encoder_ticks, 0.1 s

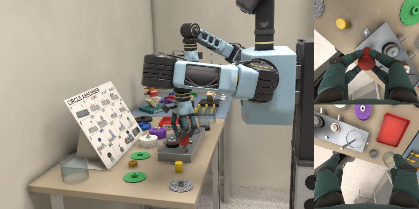R joints 85 74 -55 123 -75 115 -58, 363 -299 262, 1 0 -100, 34 -94 0, 112, tips 19 -66 131, 19 66 131, -19 66 131, -19 -66 131. L joints 102 24 -102 120 -85 78 53, 336 20 106, 1 0 -100, 74 -67 1, 11, tips 19 13 130, 19 -15 130, -19 -15 130, -19 16 130. Torso joints 701. Base. Camera 77 1169 506, 29 -93 -23, -96 -28 -5
3010,2893,1420,3443,1199,3357,1383,112,19,-66,131,19,66,131,-19,66,131,-19,-66,131,3205,2318,884,3415,1082,2935,2650,11,19,13,130,19,-15,130,-19,-15,130,-19,16,130,701,0,0,2048

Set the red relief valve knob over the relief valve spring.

3010,2893,1420,3443,1199,3357,1383,112,19,-66,131,19,66,131,-19,66,131,-19,-66,131,3199,2317,876,3414,1071,2928,2651,0,18,1,125,20,7,119,-18,7,120,-18,-7,119,701,0,0,2048
